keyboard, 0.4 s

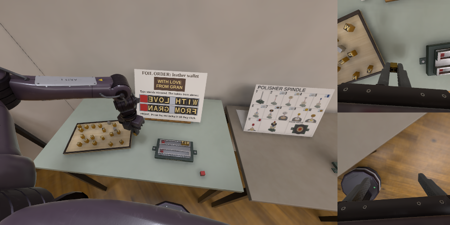R 660 569 -39, 0 100 0, 83 0 -56, 110. L -174 555 355, 0 100 0, 94 0 -34, 16. Base. Head 11 49. Camera 655, 0 75 66, 100 0 0

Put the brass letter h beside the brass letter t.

R> d1 f1 L> d94 r1 s17 q43 x16
